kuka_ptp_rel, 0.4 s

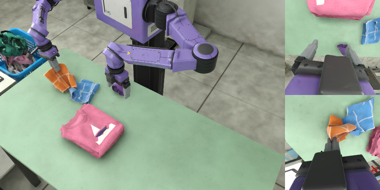R joints 47 53 121 115 -73 -104 -99, 436 -158 893, -3 23 -97, -11 97 23, 6. L joints 87 72 88 134 -61 -106 94, 368 232 963, 0 0 -100, -2 -100 0, 94. Torso joints 781. Base. Camera 878 828 1835, -48 -43 -76, -66 75 0

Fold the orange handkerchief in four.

R: PTP_REL {A1 -4.90, A2 3.83, A3 2.20, A4 -3.02, A5 -0.24, A6 8.44, A7 -11.84}
R: GRIP(1.0)
